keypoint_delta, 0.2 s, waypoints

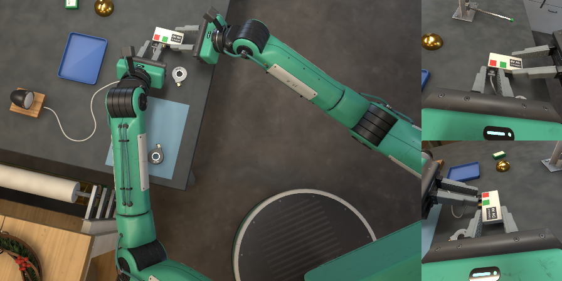R -85 1005 443, -85 48 22, 25 -1 97, 37. L -148 1002 418, 20 51 84, 97 0 -23, 22. Camera 1933, 0 98 17, 100 0 0

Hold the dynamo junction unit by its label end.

R500500500501500509497501490 L500500499506499498493499501
